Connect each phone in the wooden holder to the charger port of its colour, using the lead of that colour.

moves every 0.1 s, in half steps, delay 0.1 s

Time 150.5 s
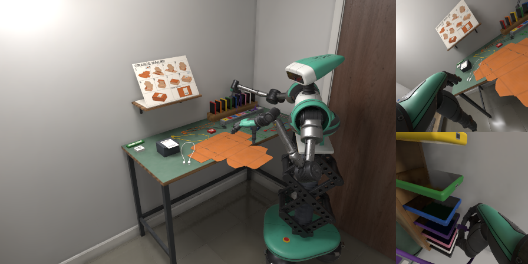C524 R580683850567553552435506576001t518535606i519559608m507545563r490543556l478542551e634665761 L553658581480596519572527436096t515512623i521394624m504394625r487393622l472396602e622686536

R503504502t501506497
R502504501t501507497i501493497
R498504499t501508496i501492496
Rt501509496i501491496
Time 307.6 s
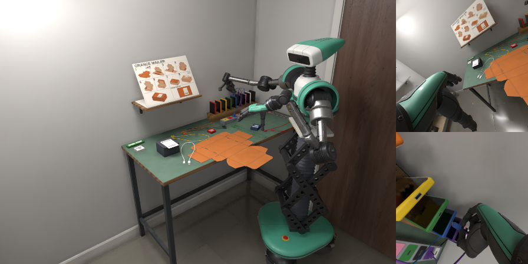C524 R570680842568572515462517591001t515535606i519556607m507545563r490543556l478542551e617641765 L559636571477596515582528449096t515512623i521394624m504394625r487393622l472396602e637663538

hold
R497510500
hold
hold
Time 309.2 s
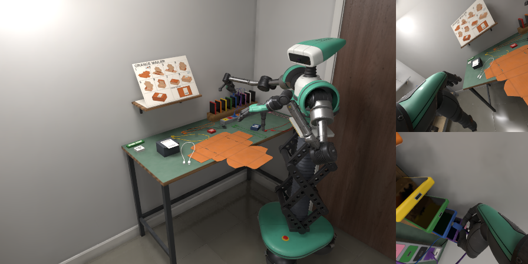C524 R570681842568572515462516591000t514536606i519556607m507545563r490543556l478542551e616641765 L560636570477596515582528449096t515512623i521394624m504394625r487393622l472396602e637663538

R489520494
hold
hold
hold
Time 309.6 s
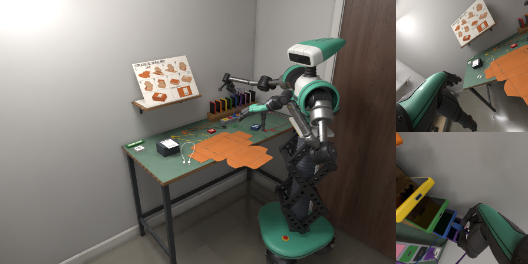C524 R570681842568572515462516591000t514536606i519556607m507545563r490543556l478542551e616641765 L560636570477596515582528449096t515512623i521394624m504394625r487393622l472396602e637663538

R492516497498500499500t507521487i504482488
R495512496500500500500t506519489i503484490
R497508500498502499500t506518490i503485491
R499506502495506496500t506517490
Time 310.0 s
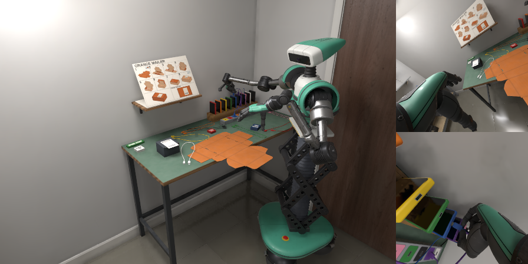C524 R570681842568572515463516592000t514536606i519556607m507545563r490543556l478542551e616641765 L559636571477596515582528449096t515512623i521394624m504394625r487393622l472396602e637663538

R497504500494512495500i503486492
R496506499494514495500t505516491
R497504498495512496500i503487492
hold
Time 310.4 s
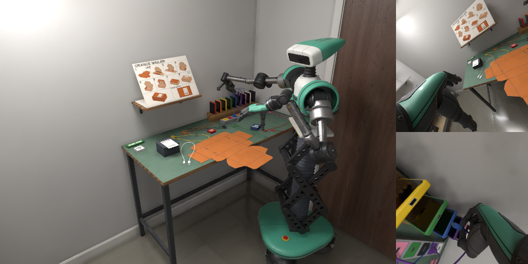C524 R571681842571571506472520594000t514535607i519556607m507545563r490543556l478542551e605630759 L559636571477596515582528449096t515512623i521394624m504394625r487393622l472396602e637663538

R498504499
Rt505515491i503487492
R498504499
hold
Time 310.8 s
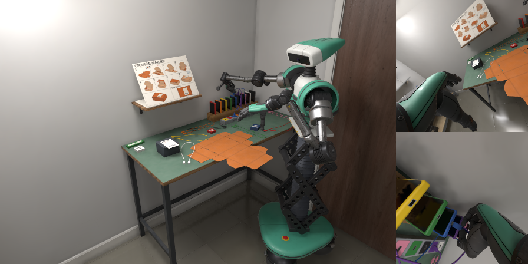C524 R571681842571570505473520594000t515535607i519556607m507545563r490543556l478542551e604629758 L559636571477596515582527449096t515512623i521394624m504394625r487393622l472396602e637663538

hold
hold
Rt505518489i503484490
R500504497498500499500t505519489
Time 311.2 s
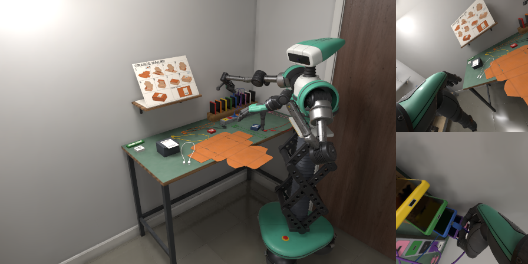C524 R571681842571570505473520594000t515535606i519556607m507545563r490543556l478542551e604629758 L559636571477596515582527449096t515512623i521394624m504394625r487393622l472396602e637663538

Rt505519488
hold
Ri503483489
hold
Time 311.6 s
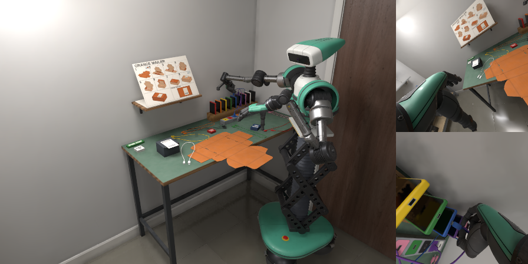C524 R571681841571570505473521594000t515535607i519556607m507545563r490543556l478542551e604629758 L559636571477596515582527449096t515512623i521394624m504394625r487393622l472396602e637663538

hold
R498508499 L499502502
R498514499e503520502 L499508502e500510500
R498518499e506532505 L499512502e497514500
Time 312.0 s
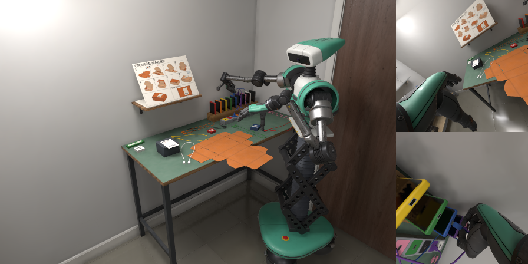C524 R571681841571570505473521594000t515535606i519556607m507545563r490543556l478542551e604630759 L559636571477596515582528449096t515512623i521394624m504394625r487393622l472396602e637663538

Re505528504
hold
hold
hold
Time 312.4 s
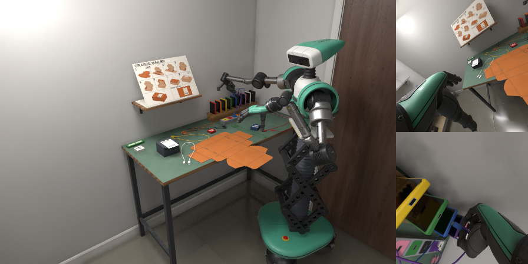C524 R571681842571570505473520594000t515535606i519556607m507545563r490543556l478542551e605633759 L559637571477596515582528449096t515512623i521394624m504394625r487393622l472396602e636664538

hold
R496514499503500502500
R494514501506500505500
R494514501510498507500
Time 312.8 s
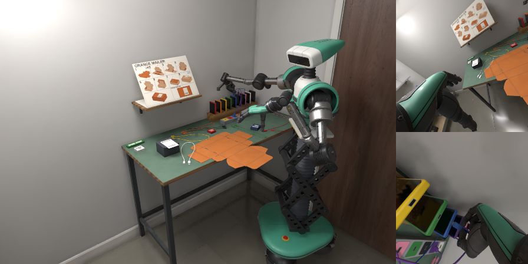C524 R571681842569572507473517595000t514535606i519556607m507545563r490543556l478542551e608638761 L559637570477596515582528449096t515512623i521394624m504394625r487393622l472396602e636665538

R494512501510498507500 L498500503
R493512502508500506500
R493512502505500504500
R493512502503500502500
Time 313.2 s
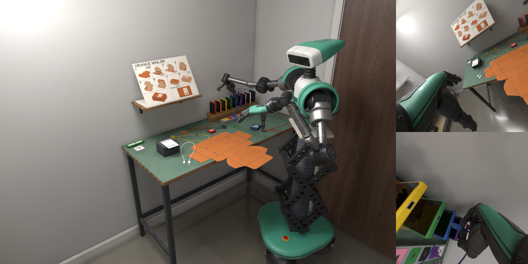C524 R570681842566574512472510595000t513535606i519556607m507545563r490543556l478542551e613643762 L560637570477596515582528449096t515512623i521394624m504394625r487393622l472396602e637665538

R494514501
hold
hold
R493516502t507522486i504482487
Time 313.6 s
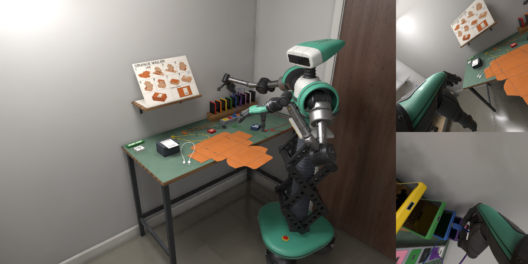C524 R571681842565575512472509596000t513535606i519556607m507545563r490543556l478542551e613644763 L560637570477596515582528449096t515512623i521394624m504394625r487393622l472396602e637665538

R492520504t508524484i505480485
R492524504
R492526501
R492526501t509524484
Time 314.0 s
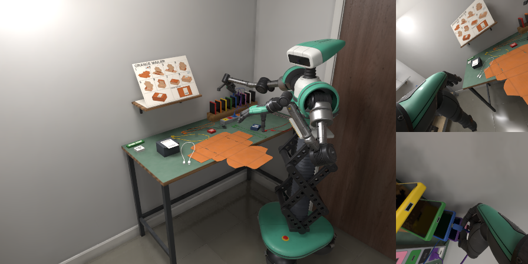C524 R571682842565575512472509596000t512536606i519556607m507545563r490543556l478542551e613643762 L560637570477596515582528449096t515512623i521394624m504394625r487393622l472396602e637665538

hold
hold
hold
hold
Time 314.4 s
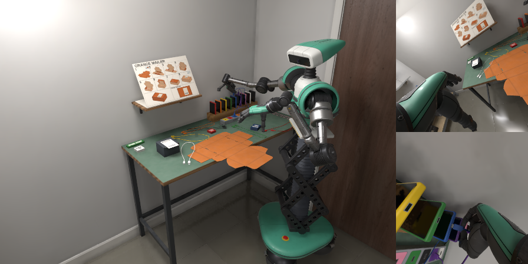C524 R571682843565575512472509596000t511536606i519556606m507545563r490543556l478542551e613643762 L560637570477596515582528449096t515512623i521394624m504394625r487393622l472396602e637665538

R494518498500498500500t509523485i504481487
R496512499501498498500t509521487i504483489r500500499
R496508499505500494500t509519488i503484490
R496506499510500487500t509518489i503485491
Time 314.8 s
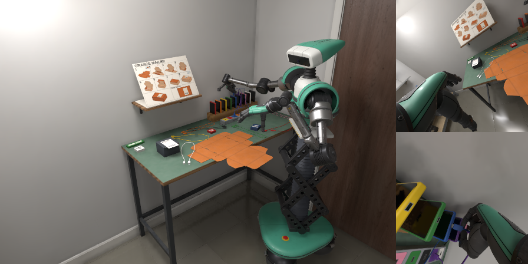C524 R571682843566574514472508596000t511536606i519556607m507545563r490543556l478542551e613644762 L560637571477596515582528449096t515512623i521394624m504394625r487393622l472396602e637665538

R492506497514502481500t509517490i503486492
R492508494515504476500
R492508494516504475500t508517491i502487493
R492506494517504478500t508516491
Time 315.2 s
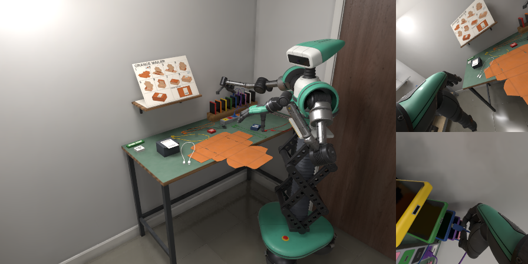C524 R570681842577561519475501597000t511536607i519555606m507545563r490543556l478542551e606641758 L559637570477596515582528449096t515512623i521394624m504394625r487393622l472396602e637665538

R494508495511502486500
hold
R497510500500498497500
hold
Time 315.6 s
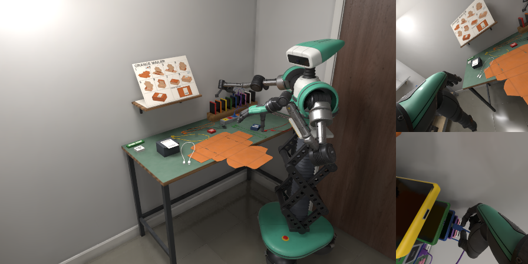C524 R570680842580555522475498597000t512535607i520555607m507545563r490543556l478542551e601636754 L559637570477596515582528449096t515512623i521394624m504394625r487393622l472396602e636665538

L498500503
hold
hold
R496512502505500504500t508517490e517528508
